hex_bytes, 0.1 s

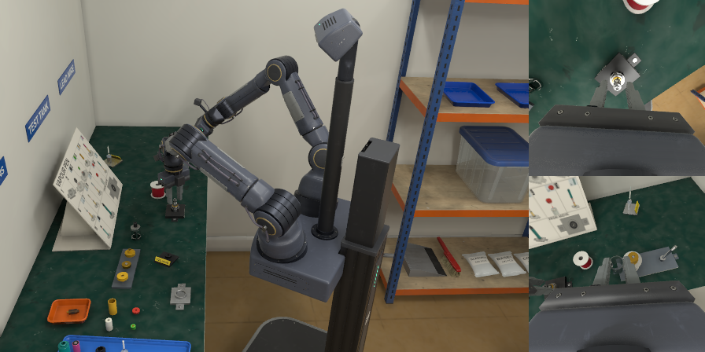R -269 964 1925, -75 66 6, 9 0 100, 24. L -279 1095 1676, 0 100 0, 71 0 71, 34. Base. Camera 1159, 3 50 86, 100 -5 0

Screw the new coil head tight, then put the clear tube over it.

800800800800800800D597FC80076D8017FD6CAB13800800800
